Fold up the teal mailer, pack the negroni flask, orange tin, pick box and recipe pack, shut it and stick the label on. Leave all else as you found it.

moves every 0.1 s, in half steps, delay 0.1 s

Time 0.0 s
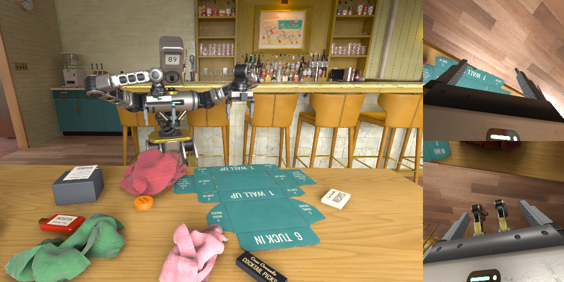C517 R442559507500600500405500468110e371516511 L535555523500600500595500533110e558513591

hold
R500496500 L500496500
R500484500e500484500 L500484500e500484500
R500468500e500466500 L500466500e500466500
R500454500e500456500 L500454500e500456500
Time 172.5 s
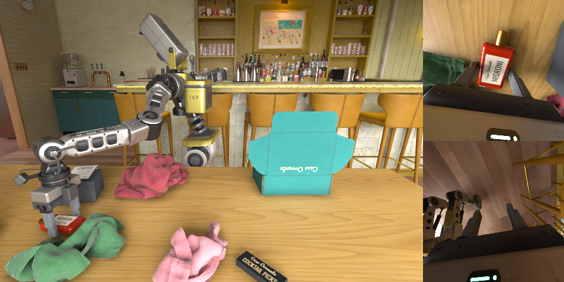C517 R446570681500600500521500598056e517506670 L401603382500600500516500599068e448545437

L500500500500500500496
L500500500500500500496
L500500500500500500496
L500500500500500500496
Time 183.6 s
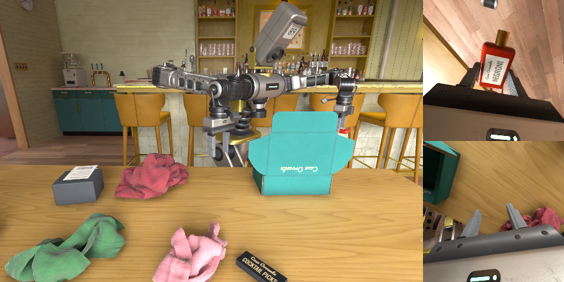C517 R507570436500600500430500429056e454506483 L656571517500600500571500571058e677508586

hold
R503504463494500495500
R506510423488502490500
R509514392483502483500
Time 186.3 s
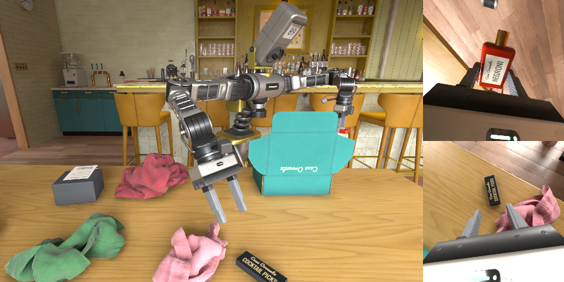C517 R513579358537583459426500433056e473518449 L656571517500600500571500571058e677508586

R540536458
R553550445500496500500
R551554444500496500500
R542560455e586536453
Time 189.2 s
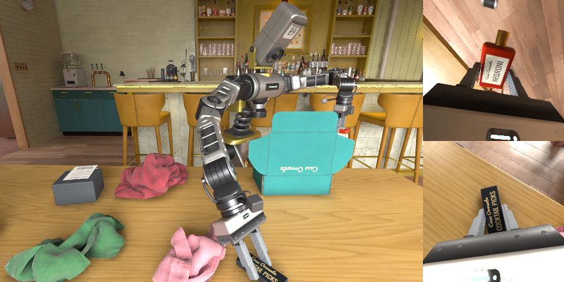C517 R527602344539583460428500431036e500532434 L656571517500600500571500571058e677508586

R500448500 L454510455
R498428499 L434514435500498500500
R500420500 L424516423
R500414500 L419518416e478500385
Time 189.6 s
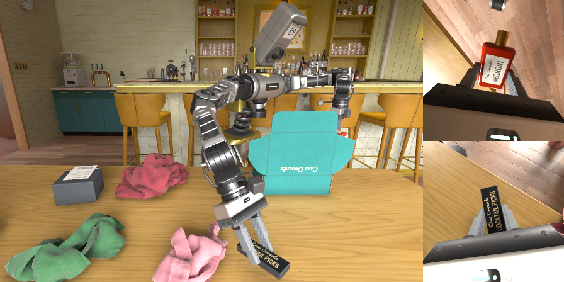C517 R527590344539583460428500431036e496527434 L645573507500600500570500571058e677509574

R500416500 L421518421500498500500e468502387
R500428500 L433516434e467506407
R500444500 L448510450e473504437
R500468500 L473506474
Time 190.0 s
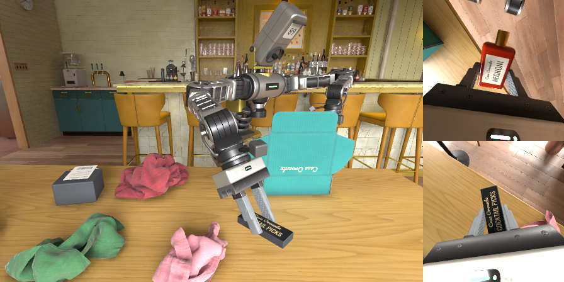C517 R527572344539583460428500431036e491520436 L628577490500600500569500572058e669510548

L492500491
hold
hold
B500500499
B500500494
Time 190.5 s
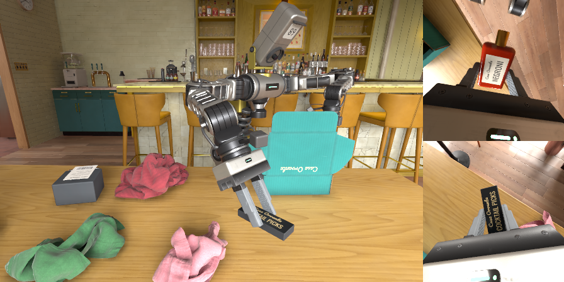C517 R527571344539583460428500431036e491520436 L627577489500600500569500572058e668510546

B500500484
B500500472
R497500500 B500500461
R496500502 L498500499 B500500452
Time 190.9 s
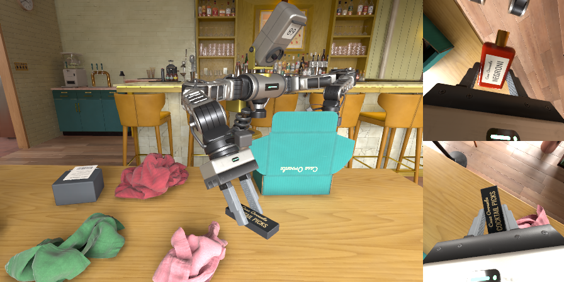C517 R514571346536583458424500435036e482520441 L623577484500600500574500568058e668510538

B500500443
R497500501 B500500435
B500500429
B500500425
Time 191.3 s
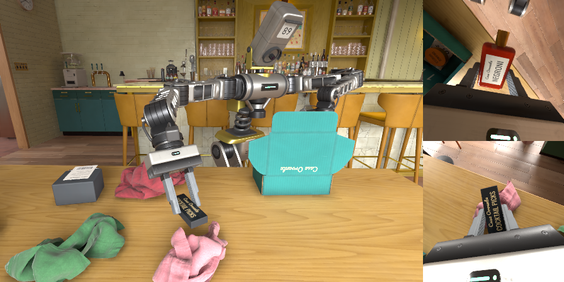C517 R483571354529583453415500447036e468520452 L612577475500600500583500556058e665510523

B500500422
L498498499 B500500421
R497500501 B500500423
B500500426
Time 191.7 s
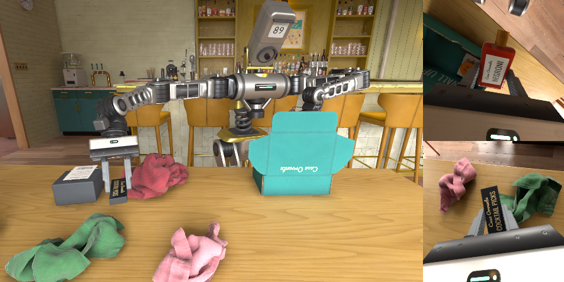C517 R434571380516583447404500471036e443520482 L590577462500600500595500532058e652510492

R500498500 B500500430
B501500435
B501500443
R502500498 L502500500 B500500453
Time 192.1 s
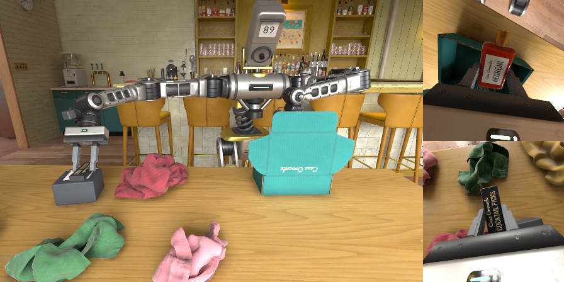C517 R405571405506583445401500489036e434520500 L573577457500600500599500514058e642510477

B500500463
B500500473
R502500498 L502500500 B500500484
R504500496
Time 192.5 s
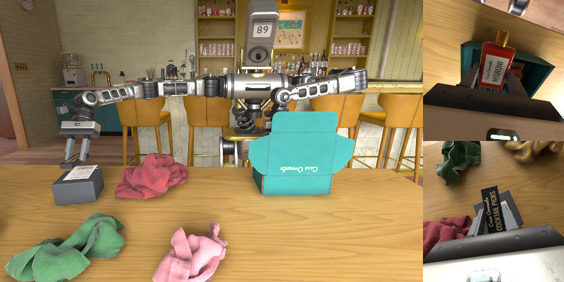C517 R389571424499583444400500501036e429520514 L562577455500600500600500502058e632510467

L502498502
hold
hold
hold
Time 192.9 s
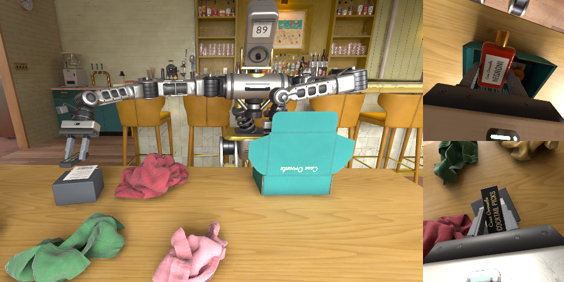C517 R388571424499583444400500502036e428520515 L562577456500600500600500501058e632510467

L502502468
L503506434500498500500
L504516421
L505528427500498500500
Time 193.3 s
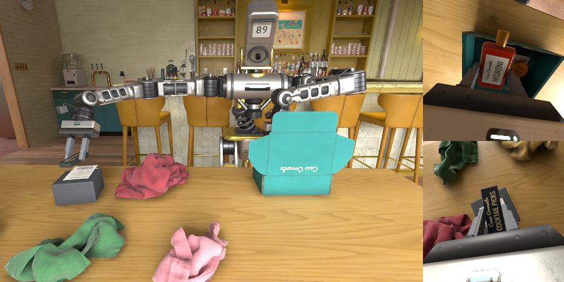C517 R388571425499583444400500502036e428520515 L562579444500600500600500502058e630512466

L503548456
L501564484e492532497
L498574500e490530497
L500572502
